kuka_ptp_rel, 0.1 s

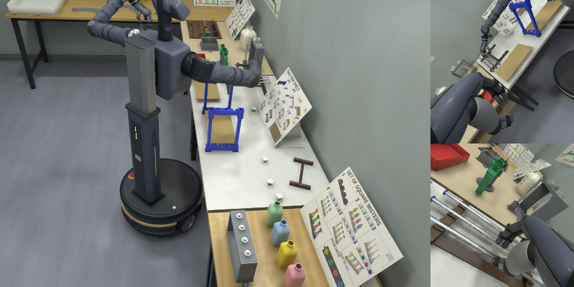R joints 68 22 -79 55 86 -33 -19, 719 -74 53, 14 13 -98, 72 67 19, 20, tips 15 29 124, 24 64 126, 6 64 125, -10 40 66, -22 39 60. L joints 124 102 -94 102 -57 101 127, 329 469 338, 0 0 -100, -42 91 -1, 28, tips 15 -26 124, 23 -68 125, 7 -68 126, -10 -40 66, -21 -39 60. Torso joints 652. Base. Camera -1118 -1210 1222, 63 45 -63, 63 -77 8

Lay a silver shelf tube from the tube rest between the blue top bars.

R: PTP_REL {A1 -0.75, A2 -0.53, A3 0.40, A4 -1.14, A5 0.47, A6 0.42, A7 -1.39}
L: GRIP(27.4)
